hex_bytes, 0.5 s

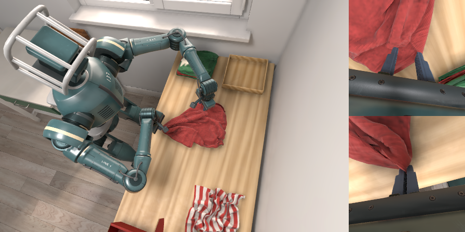R -227 1017 420, 5 100 8, -48 9 -87, 3. L 17 960 511, -13 99 10, -44 -15 89, 36. Base. Camera 1045, -13 89 43, 99 14 0

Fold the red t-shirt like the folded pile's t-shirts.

800800800800800800FB880691769893497652AA63800800800
